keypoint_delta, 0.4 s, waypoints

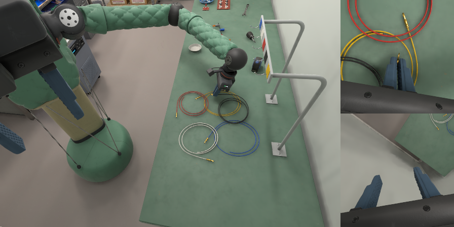R -162 170 129, -1 100 0, 79 0 61, 60. L 146 726 671, -32 95 2, 7 0 100, 4. Camera 764, -8 79 61, 99 11 0

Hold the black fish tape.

R505527519517505513524491502 L422418478607509501602512511
